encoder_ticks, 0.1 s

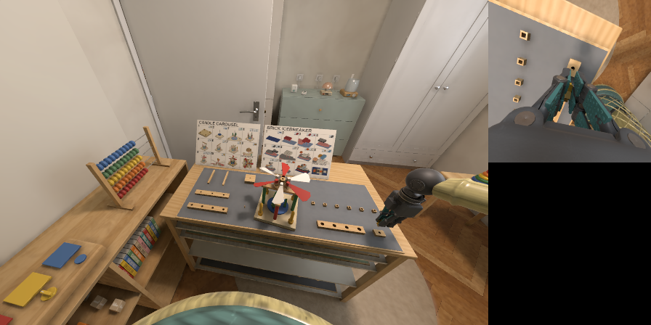R joints 120 66 46 111 95 71 -61, 662 -427 100, 1 0 -100, -98 -18 -1, 9. Torso joints 589. Base. Camera 133 23 701, 76 22 -61, 28 -96 0
3416,2805,2575,3314,3130,2855,1355,9,589,0,0,2048

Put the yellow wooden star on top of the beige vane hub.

3422,2771,2606,3333,3157,2879,1325,0,589,0,0,2048
